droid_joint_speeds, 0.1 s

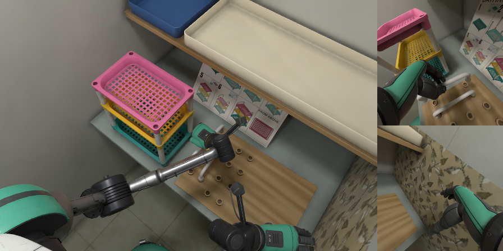R joints 12 13 -37 124 -42 -111 70, 421 -167 322, 30 -18 -94, 56 -76 33, 96, tips 15 -12 123, 21 106 124, 4 106 125, -13 107 122, -28 104 102. L joints 33 3 -28 69 -25 -98 114, 563 203 181, 29 2 -96, -1 -100 -2, 7, tips 15 -33 124, 23 -54 125, 6 -55 126, -10 -42 56, -22 -41 51. Torso joints 415. Camera 170 -72 1094, 36 34 -87, 68 -73 0

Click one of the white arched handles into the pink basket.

[0.00, 0.00, 0.00, 0.00, 0.00, 0.00, 0.00, 0.00, 0.000, 0.000, 0.000, 0.000, 0.000, 0.000, 0.000, 0.000, 0.000, 0.000, 0.000, 0.000, 0.000, 0.000, 0.000, 0.14, 0.24, -0.31, 0.65, 0.16, -0.30, -0.62, 1.00, 0.000, 0.000, 0.000, 0.000, 0.000, 0.000, 0.000, 0.000, 0.000, 0.000, 0.000, 0.000, 0.000, 0.000, 0.000, -0.002]
